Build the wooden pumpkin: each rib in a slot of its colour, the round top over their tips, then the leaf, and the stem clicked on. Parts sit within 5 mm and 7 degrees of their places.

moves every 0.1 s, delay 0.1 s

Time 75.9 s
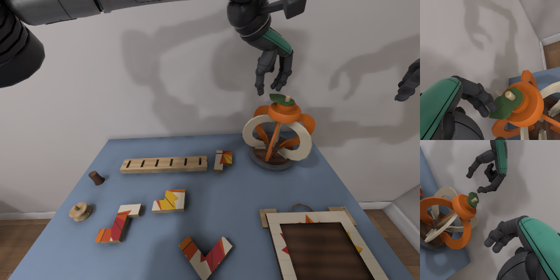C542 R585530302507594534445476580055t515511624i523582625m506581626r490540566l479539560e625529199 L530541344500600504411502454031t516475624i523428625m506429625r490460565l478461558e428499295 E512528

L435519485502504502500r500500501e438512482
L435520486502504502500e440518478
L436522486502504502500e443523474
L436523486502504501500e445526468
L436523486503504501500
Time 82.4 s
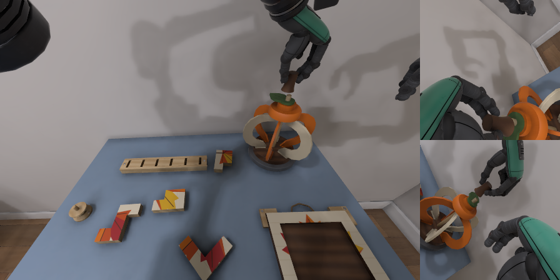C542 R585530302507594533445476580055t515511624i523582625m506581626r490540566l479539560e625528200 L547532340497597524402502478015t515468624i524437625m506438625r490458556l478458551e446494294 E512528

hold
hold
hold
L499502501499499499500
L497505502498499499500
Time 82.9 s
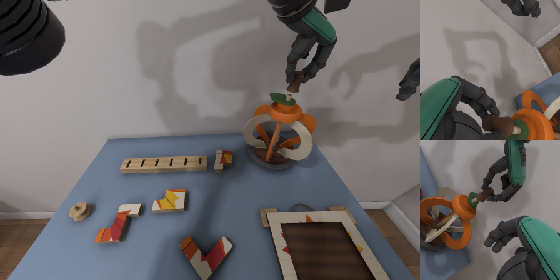C542 R585530302507594534445476580055t515511624i523582626m506581626r490540566l479539560e625528200 L549533341498597524403504478015t515468624i524437625m506438625r490458556l478458551e448495295 E512528

L496507502497500499500
L497507501
L499507500
L500506500499500500500
L500504500
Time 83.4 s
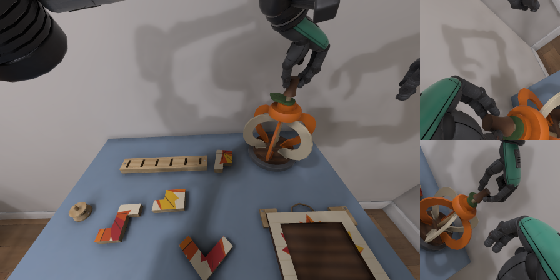C542 R585530302507594533445476580055t515511624i523582625m506581626r490540566l479539560e625528199 L548536341499598521403504477015t515468624i524437625m506438625r490458556l478458551e447497296 E512528

hold
hold
hold
hold
L500501499t502484495i499509498m499507497r500499500
L500504499t503474489i498514495m499512494
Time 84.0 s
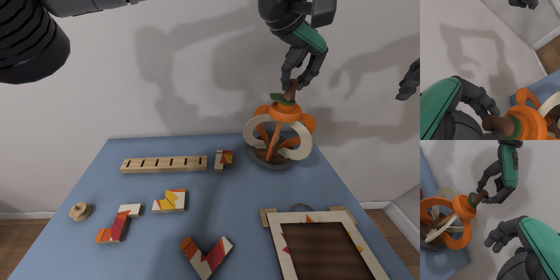C542 R585530302507594534445476580055t515511624i523582626m506581626r490540566l479539560e625528199 L548537342499598520403504477015t515468624i524437625m506438625r490458556l478458551e447497296 E512528

L499507500t504466484i497519493m499516492
L499509500
L500509500i496520492
L500511499
L500512500t506468485
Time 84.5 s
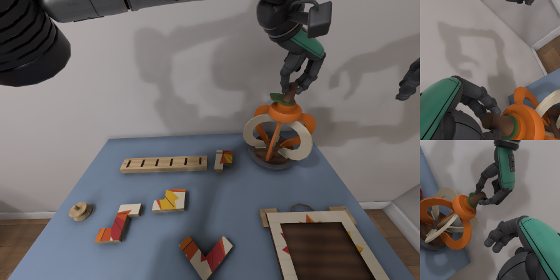C542 R585530302507594534445476580055t515511624i523582625m506581626r490540566l479539560e625529200 L548540342500598521403505477011t514465623i526437625m505441624r490457556l478458551e446498297 E512528

hold
L500507500
L501504500t506468484i495518493m501515493e501497498
L501502500
hold
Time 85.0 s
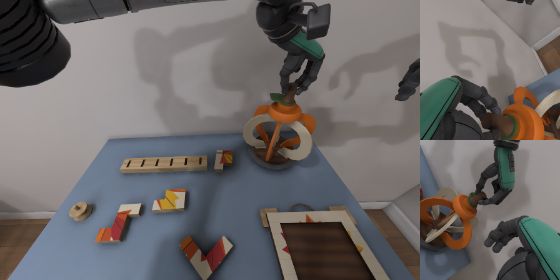C542 R585530302507594533445476580055t515511624i523582625m506581626r490540566l479539560e625529200 L548540342500598521403505477011t514465623i526437625m505441624r490457556l478458551e446498297 E512528

L501502499
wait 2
Lt503474489i495515495m499512494r500499499
L501501499t502482494i496511497m499508497
L501499499t501487496i496509498m500506498
L501497499t502490497i497507498m500504498
L500496499t501494498i498505498m501502498
L500495499t501496499i498504499m500501499r500501501
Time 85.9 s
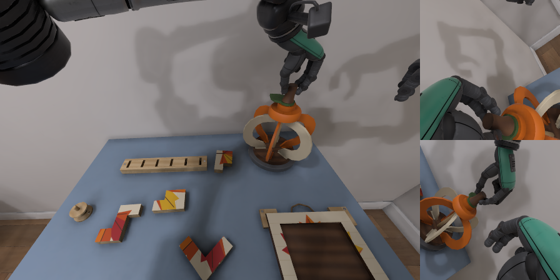C542 R585530302507594533445476580055t515511624i523582625m506581626r490540566l479539560e625529199 L548540342499598520403504477013t514466624i525436626m506440625r490456556l478458551e447498297 E512528

Lr500501502l501501501
Lt500495499i499504499r500501502l501501502
Lt500495499r500501502
Lt500496499r500501502l500500502
Lt500497499i500502499m500501499
L500498499t500499500i500501500m500501500r500500499l500500499
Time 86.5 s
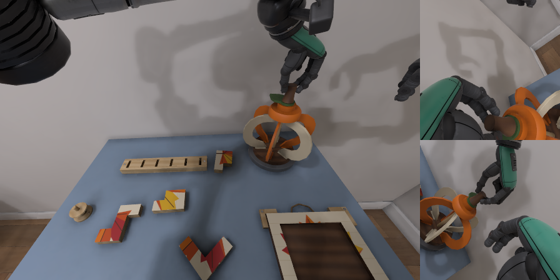C542 R585530302507594533445476580055t515511624i523582625m506581626r490540566l479539560e625529199 L548539342499598520403504477016t514468624i524436626m506439625r490459559l478459554e447497296 E512528

L500497499t500501500i500499500m500499500
Lt500501500i500498500m500499500r500499499
L499498500t500502500i500498500m500498500
L499495500t500502500i500497500m500498500
L499490499t500502500m500498500
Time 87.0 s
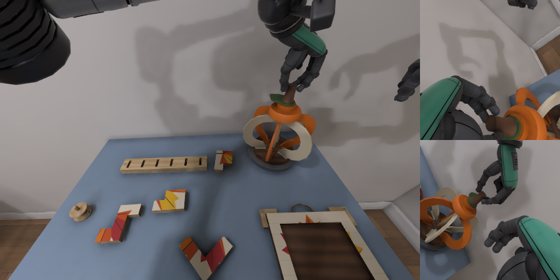C542 R585530302507594534445476580055t515511624i523582625m506581626r490540566l479539560e625529200 L548538342499598520403504477020t514470625i525434626m506436625r490458558l478459552e447497296 E512528

L498485497t501507500i499493500m500493500r500500502l500500502
L494482494t501512500i499489500m500487500r500500503
L485484484t501513500i499490500m500487500r500502506l501501505
L475487473e469486490
L465487464m501497500l500501504e458484485
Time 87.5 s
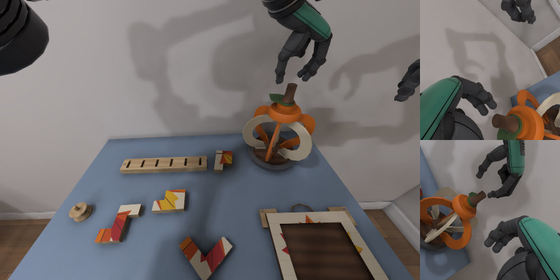C542 R585530302507594533445476580055t515511624i523582625m506581626r490540566l479539560e625529199 L544530336499598521403504477046t514483625i524422626m506422625r490459563l479460556e443494295 E512528

L460485457r500500502e453487482
L462485459e457491482
L469489466e465495484
L481493479
L491497491
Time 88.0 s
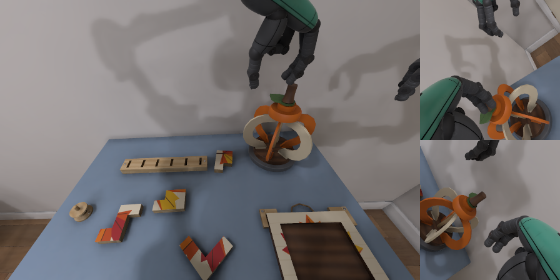C542 R585530302507594534445476580055t515511624i523582626m506581626r490540566l479539560e625529200 L526523317500598521403505477050t515486625i523421626m507421625r490460566l478461559e421488286 E512528

hold
hold
L500500499
hold
hold
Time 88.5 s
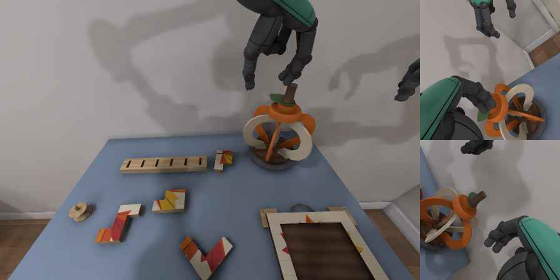C542 R585530302507594533445476580055t515511624i523582626m506581626r490540566l479539560e625529199 L524523316499598520403504477050t515486625i523421626m507421625r490460566l478461559e419488285 E512528

hold
hold
hold
hold
hold
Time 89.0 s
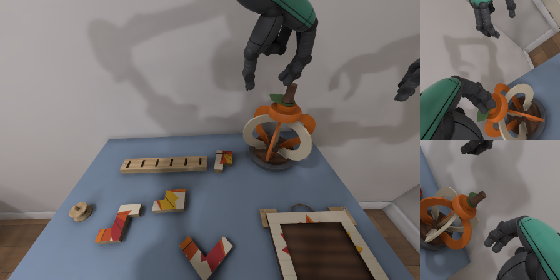C542 R585530302507594534445476580055t515511624i523582625m506581626r490540566l479539560e625529200 L524523316499598520403504477050t515486625i523421626m507421625r490460566l478461559e419488285 E512528

hold
hold
hold
hold
hold
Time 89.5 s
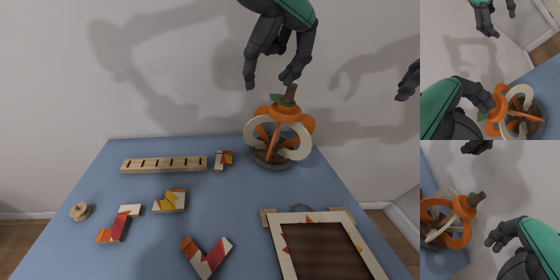C542 R585530302507594534445476580055t515511624i523582625m506581626r490540566l479539560e625529200 L524523316499598520403504477050t515486625i523421626m507421625r490460566l478461559e419488285 E512528

done
